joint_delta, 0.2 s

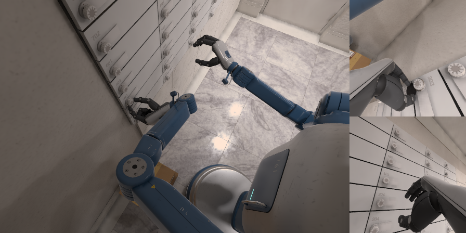R joints -24 26 20 130 162 26 -107, 626 -515 1061, 86 0 -50, 44 -50 75, 60, tips 21 26 176, 30 107 178, 5 107 178, -18 108 173, -39 111 155. L joints 75 -5 -113 82 -159 115 45, 773 -104 993, 99 -4 -16, 1 -96 29, 16, tips 21 -40 177, 22 -93 178, 9 -62 105, -14 -57 94, -30 -55 84. Torso joints 462. Camera 396 166 1823, 19 -35 -92, -87 -49 1

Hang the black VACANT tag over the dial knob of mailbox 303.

Rt500500500i500500500l500500500 L500499500506502506501499t500500501i500501500m499500500l501500500
